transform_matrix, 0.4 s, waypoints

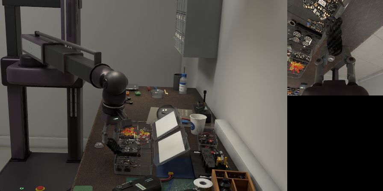R 845 458 72, -11 -7 -99, 56 -83 0, 26. Camera 1912 525 509, -97 3 -26, 2 100 4
matrix: 0.818 0.564 -0.110 0.845 0.560 -0.826 -0.071 0.458 -0.131 -0.003 -0.991 0.072; gripper: 0.026

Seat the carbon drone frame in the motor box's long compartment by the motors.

matrix: 0.918 0.142 -0.371 0.820 0.133 -0.990 -0.050 0.543 -0.375 -0.004 -0.927 0.085; gripper: 0.020
